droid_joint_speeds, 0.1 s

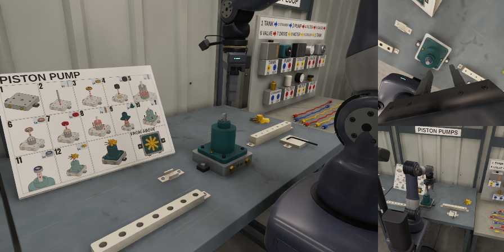R joints 5 14 98 0 67 127, 419 -30 197, 0 1 -100, 74 -67 0, 44. Torso joints 524. Base. Camera -19 519 352, 70 -62 -34, -66 -75 1

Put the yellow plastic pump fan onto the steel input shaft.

[0.53, 0.40, -0.24, -0.02, -0.18, -1.37, 0.60, 0.000, 0.000, 0.000, 0.00]
